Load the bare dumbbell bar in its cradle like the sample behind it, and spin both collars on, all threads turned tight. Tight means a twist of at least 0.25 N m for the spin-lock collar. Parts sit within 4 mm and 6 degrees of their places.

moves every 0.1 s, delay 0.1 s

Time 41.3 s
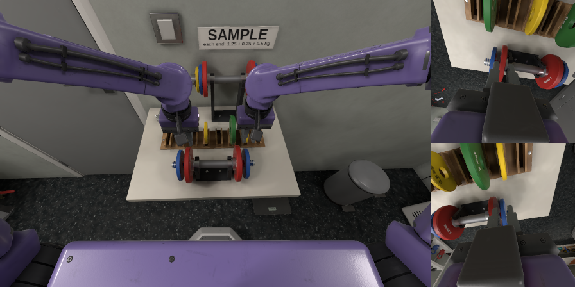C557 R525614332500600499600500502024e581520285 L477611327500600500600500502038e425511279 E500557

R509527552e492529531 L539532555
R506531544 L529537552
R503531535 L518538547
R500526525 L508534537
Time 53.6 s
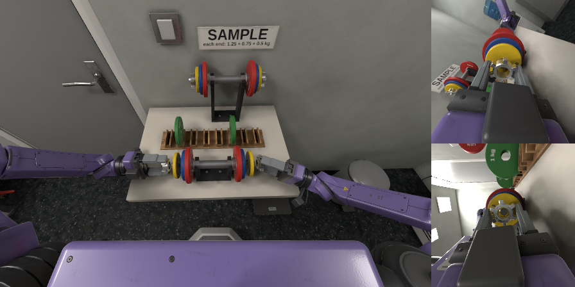C557 R535630316408494538500599516054e630579248 L457630313600500501500597475054e375558278 E500557

hold
hold
hold
R498499499502500501500 L503500499498500500500
R495499499503500501500 L506500499497500500500
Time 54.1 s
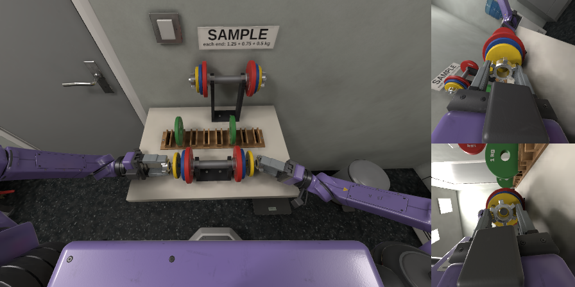C557 R535630315408494538500599515054e630579249 L457630313600500502501597474054e375558278 E500557

R492499499504500501500 L508500499
R491499500 L509500500498500500500
R492499500 L508499500
R494500500497500500500 L507499500504500500500
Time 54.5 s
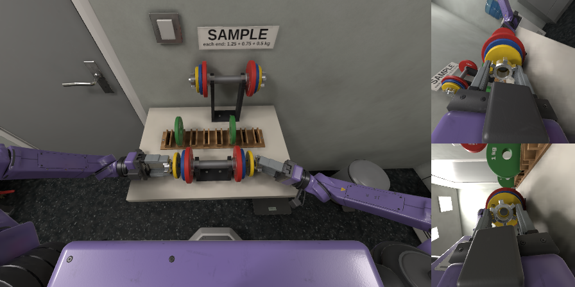C557 R533630315408492538499598519054e630580250 L459630313600500502501596471054e376559279 E500557

R496500500478500500500 L504499500524500501500
R497501500458500499500 L503500500548500501500
R497501500445500499500 L503500500562500501500
R497501499443500499500 L503500500566500501500
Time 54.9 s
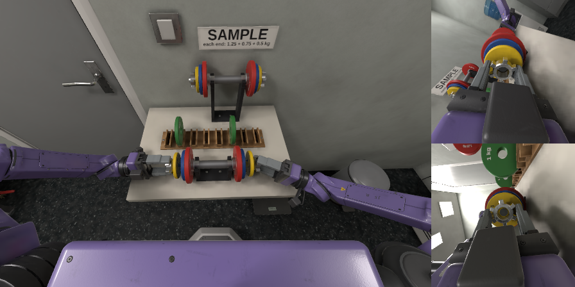C557 R532630316408501538500600496054e630578247 L460630313600500502500600497054e374560277 E500557

R497501499445500499500 L503499500564500501500
R497501499446500499500 L503499500563500501500
R497501499447500499500 L503499500562500501500
R497501499445500499500 L503499500563500501500
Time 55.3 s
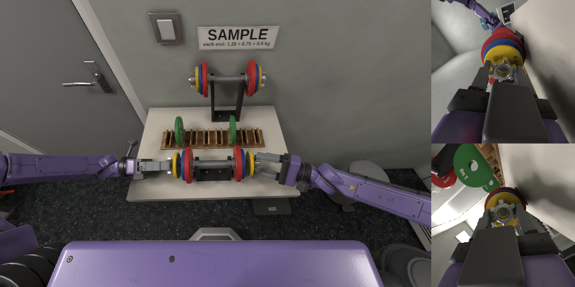C557 R532631315408521532501585448054e631576244 L460630313600500502499585552054e372563274 E500557

R497500499443500499500 L503499500567500501500
R497500499439500498500 L503499500571500501500
R498500498434500498500e493502534 L503499500577500501500
R498500498430500498500 L503499500581500501500
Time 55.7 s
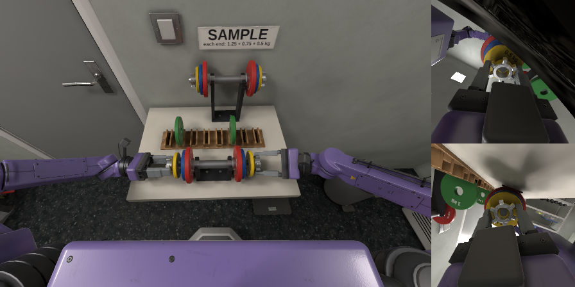C557 R532631315408538512502535406054e630575250 L461630313600501502498524597054e369568269 E500557

R498500498427500498500 L503499500584500501500
R498500498426500497500 L503499499585500502500
R498499499426500497500e482505549 L503499499586500502500
R498499499426499497500 L502499499586500502500
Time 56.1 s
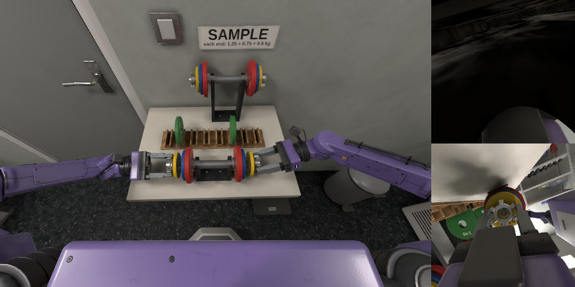C557 R532631314408536483502461408054e627576264 L461630313600500502498443582054e368572265 E500557

R498499499426499497500 L502499499586500502500
R498499499428499497500e478511539 L502499499583500502500
R498499499437499497500 L502499499574500502500
R498499499446499497500e482506527 L502499499563500502500
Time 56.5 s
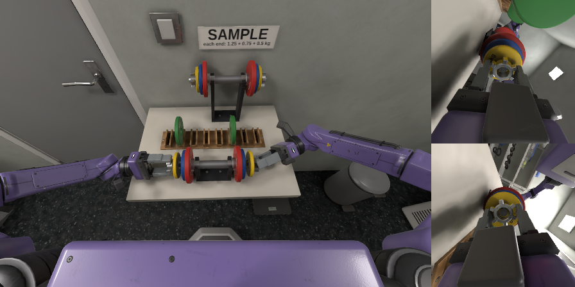C557 R532630314409518463502412452054e622578274 L461630313600500502500402518054e367574263 E500557

R497499499454499498500e479493531 L502499499554500501500
R498499499463499498500e478483532 L502499499543501501500
L502499499528501501500
hold
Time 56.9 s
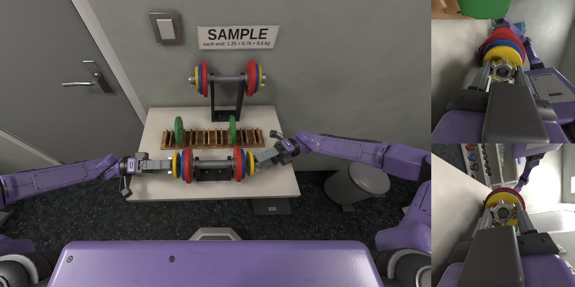C557 R531630314409498458501400504054e616578282 L461630313600500502501409458054e366575262 E500557

hold
hold
hold
hold
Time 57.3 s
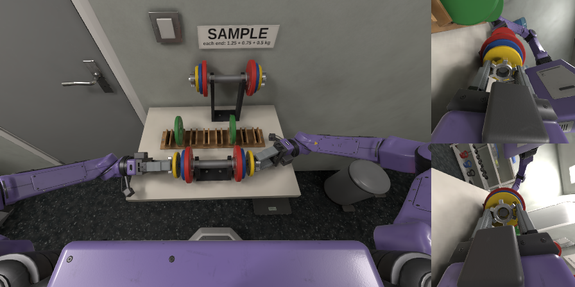C557 R531629314409494458501401513054e614575285 L461629313600500502501415447054e366575262 E500557

R498501499523503500514 L501500499476500499514
R497501500546507501500 L501500499451500499500
R498501500568510503500 L501500499429500498500
R500501501577511505500 L500500499419501498500
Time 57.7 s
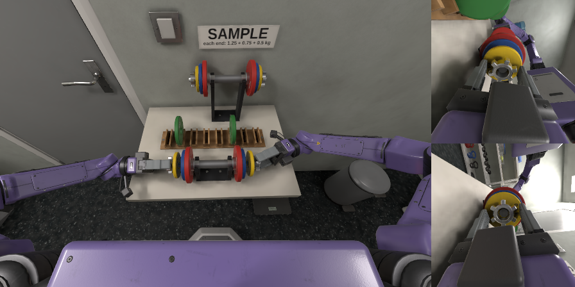C557 R530630314407506463501402480068e618572281 L461629313600500502500402481068e366575262 E500557

R500501501581510507500 L500500499416501498500
R500500502582508509500 L500500500415500498500
R499500503582506511500 L500500500415500498500
R499500502581504513500 L500500500415500498500
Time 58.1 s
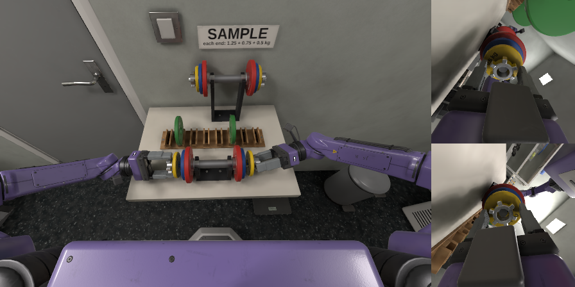C557 R530630314403521485502450413068e626572266 L461629313600500502499422563068e367572265 E500557

R499499502581502514500 L500500500415500498500
R500499501581500514500 L499500500415500498500
R500499501581498513500 L499500500415500498500
R500499500582496512500 L499500500415500498500
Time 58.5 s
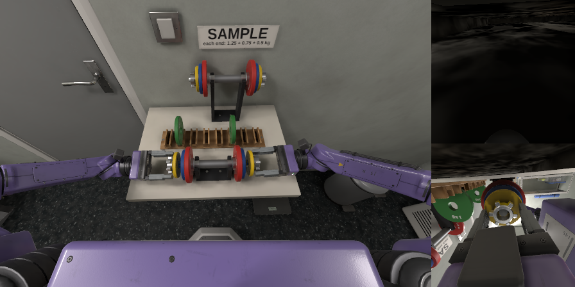C557 R530630315401514500503522403068e628575260 L461629313600500502498489599068e368569268 E500557

R500499500582493511500e497515505 L500500501415500498500e507487515
R500500500582492510500 L500500501415500498500
R500500500582493507500 L500500500415500498500
R500500500582496505500 L500500500415500498500
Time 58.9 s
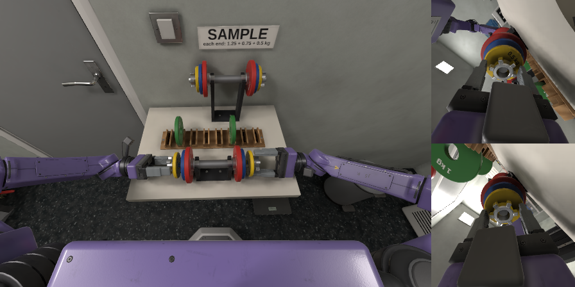C557 R530630315400501499501593462068e627581261 L461630313600500502499578563068e371564273 E500557

R500499500582498503500 L500499499415500498500
R499499499574500502476 L500499500423500498476
R500500499533500501500 L500500500465500499500
R499500499486500499500 L500500500513500500500
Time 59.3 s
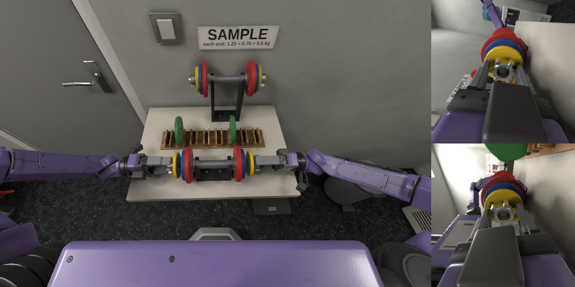C557 R530630315400499498499593537058e627582261 L461630313600500502500599488058e375560278 E500557

R499500499446500498500 L501499500554500501500
R499500499425500498500 L501499500575500502500
R499500499417499498500e499497504 L501499500582500502500
R499500499415499498500 L501499500584500502500
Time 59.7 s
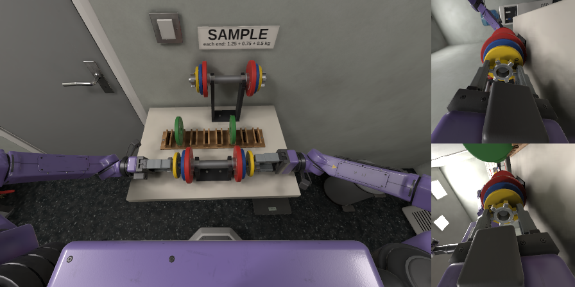C557 R530630315400500498500597477058e627581262 L461630313600500502499588548058e372563274 E500557

R499500499414499498500 L501499500585500502500
R499500499414499498500 L501499500585500501500
R499500499415499498500 L501499500585500501500
R499500499415499497500e498495506 L501499500585500501500
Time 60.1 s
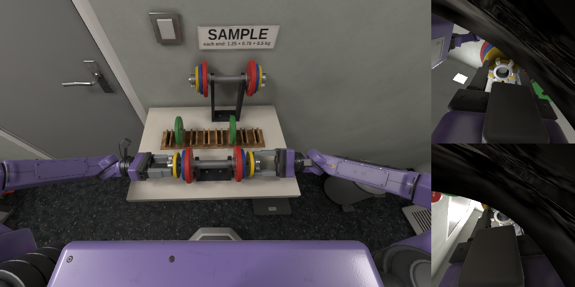C557 R530630315400500498502543410058e626579263 L462630313600501502498518598058e369568269 E500557

R499500499415499497500 L501499499586500501500
R499500499415499497500 L501499499586500501500
R499500499415499497500 L501499499585500502500
R499500500415499498500 L501499499585500502500
